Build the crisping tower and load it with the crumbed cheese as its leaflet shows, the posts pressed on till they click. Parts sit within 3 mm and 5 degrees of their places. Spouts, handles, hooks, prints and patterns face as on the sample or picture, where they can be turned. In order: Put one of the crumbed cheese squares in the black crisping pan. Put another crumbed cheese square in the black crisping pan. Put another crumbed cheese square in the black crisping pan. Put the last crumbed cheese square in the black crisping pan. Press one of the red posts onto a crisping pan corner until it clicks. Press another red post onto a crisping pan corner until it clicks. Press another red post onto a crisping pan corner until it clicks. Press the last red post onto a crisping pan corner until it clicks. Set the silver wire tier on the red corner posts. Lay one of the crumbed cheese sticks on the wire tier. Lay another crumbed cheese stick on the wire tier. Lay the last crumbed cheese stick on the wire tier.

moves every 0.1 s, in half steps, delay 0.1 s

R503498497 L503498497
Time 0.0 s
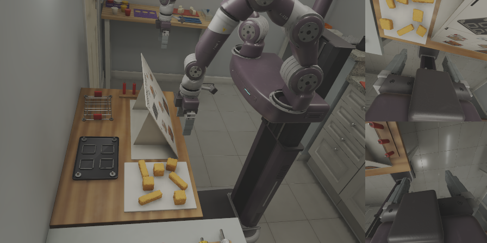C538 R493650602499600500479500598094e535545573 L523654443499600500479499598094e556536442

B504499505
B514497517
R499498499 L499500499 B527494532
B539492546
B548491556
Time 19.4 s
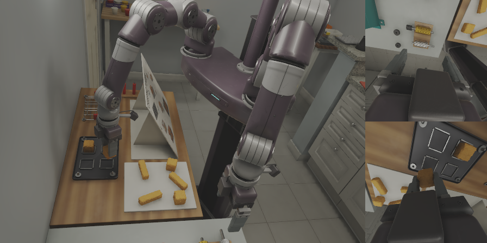C538 R459685429500600500441501581039e483569458 L551653354500600500484500599094e565537389

R483498557500536500500
R486498559501536501500
R488500561501538501500
R490506558500536500500
R492510545500526500500
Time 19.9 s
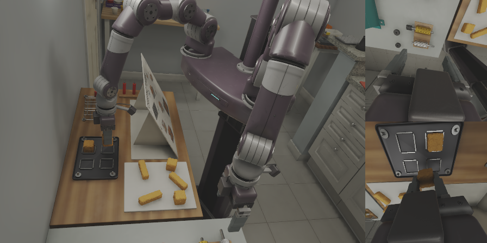C538 R454685445500600499477501597039e476566467 L551653354500600500484500599094e565537389

R495514528500516500500
R499510513
R501502504
hold
hold
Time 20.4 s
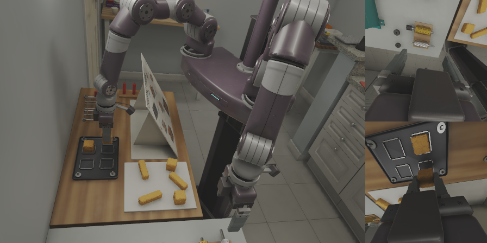C538 R453688449500600499484501599039e475567469 L551653354500600500484500599094e564537389

hold
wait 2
R500516503
R501534504
R501544504
R500546503500500500500
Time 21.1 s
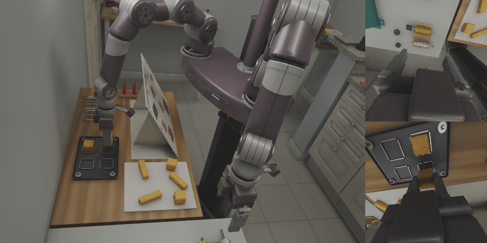C538 R453693449500600500483500599039e474573468 L551653354500600500484500599094e564537389

R501536504
R501522504
R503510503
R501502501500500500510
hold
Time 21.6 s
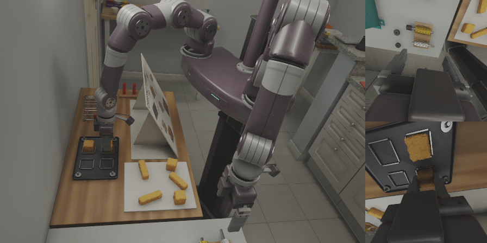C538 R453700449500600500483500599039e473578467 L551653354500600500484500599094e565537389

hold
hold
hold
hold
R501482501
R503460497
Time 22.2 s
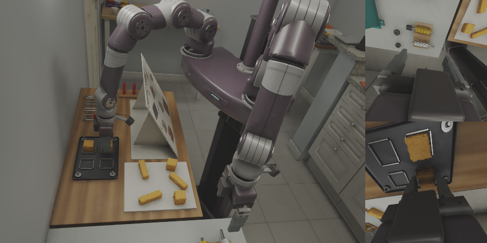C538 R453700449501600500483500599049e473577467 L551653354500600500484500599094e565537389

R506438483
R510426465500500500505
R519444438
R528472415
R542490409500498500500
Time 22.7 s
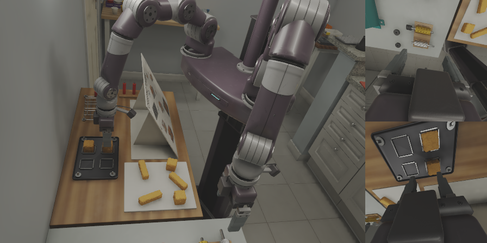C538 R457685438500600500483500599054e481567462 L551653354500600500484500599094e564537389

R556498415
R569498425
R580498436
R586498444
R589498450499498499500
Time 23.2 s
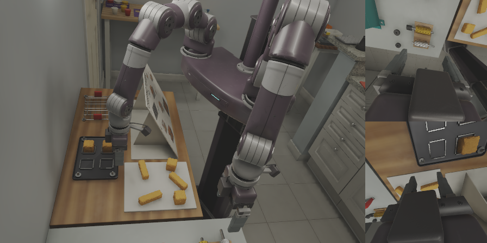C538 R475685417500600500483500598054e495570451 L551653354500600500484500599094e564537389

R593500454
R594500458499498501500
R596498463
R597498461499498499500
R597498461
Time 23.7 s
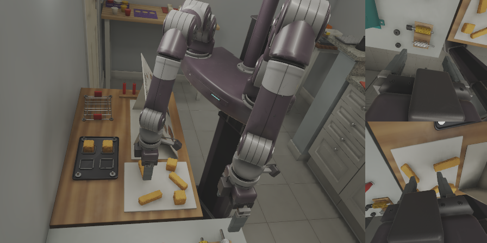C538 R501685405499600500481499598054e513570444 L551653354500600500484500599094e564537389

R596500463
R587504466
R578508470499498499500
R554512480
R531514491
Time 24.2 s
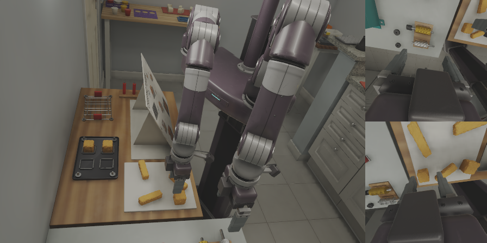C538 R525686396500600500480500598054e527575440 L551653354500600500484500599094e564537389

R513512499
R503508503
hold
R501500501
hold
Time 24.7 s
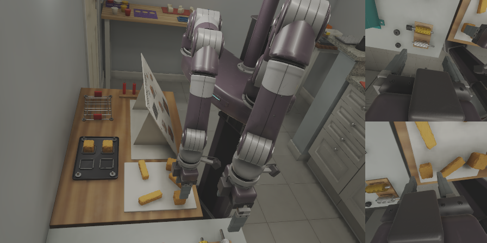C538 R528689395500600500480500598054e528577440 L551653354500600500484500599094e564537389

hold
R500510503
R499522504
R500536506
R500544503500500500497
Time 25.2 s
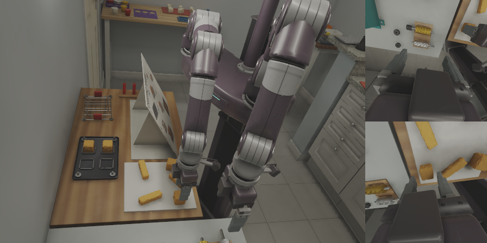C538 R528692395500600500480500598054e528582439 L551653354500600500484500599094e564537389

R501538504500500500496
R500522503499500501497
R500508503
R501500504500500500497
hold
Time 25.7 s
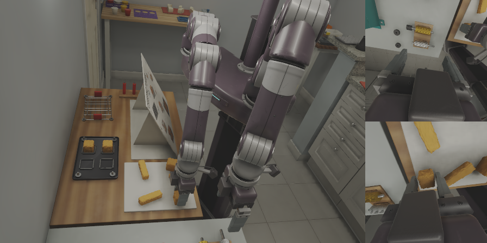C538 R528700395500600500480500598045e528588439 L551653354500600500484500599094e564537389

R501498501500500500497
hold
R500498503500500500497
hold
R500498503499500499497
